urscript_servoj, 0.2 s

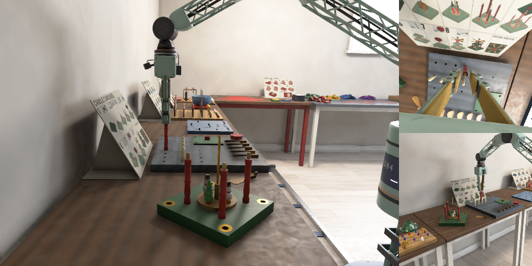R joints 9 55 64 0 62 -11, 1007 -155 170, -1 1 -100, 3 -100 -1, 29. Torso joints 149. Camera 917 1035 381, -4 -97 -22, -100 3 3
servoj([0.1592, 0.9569, 1.1134, 0.0053, 1.0774, -0.1868])
rq_move(213)
set_torso([0.149])

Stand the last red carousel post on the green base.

servoj([0.1564, 0.9662, 1.1375, -0.0005, 1.0354, -0.1813])
